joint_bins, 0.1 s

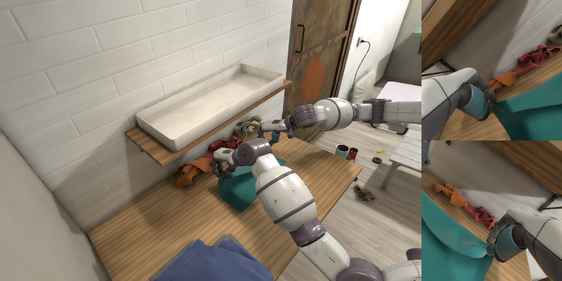R joints 83 44 -50 106 23 -85 63, 841 -254 106, 18 -6 -98, 93 -31 19, 2, tips 22 51 151, 31 73 155, 5 73 154. L joints 88 15 -41 79 27 -72 15, 968 18 136, 22 4 -98, -91 36 -19, 0, tips 22 -53 151, 30 -72 155, 6 -66 152. Torso joints 374. Base. Camera 681 641 844, 36 -70 -61, -92 -38 -11

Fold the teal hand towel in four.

128 127 128 124 129 130 126 0 128 128 128 128 128 128 128 128 128 130 126 127 122 128 128 127 0 128 128 128 128 128 128 128 128 128 128 128 128 128
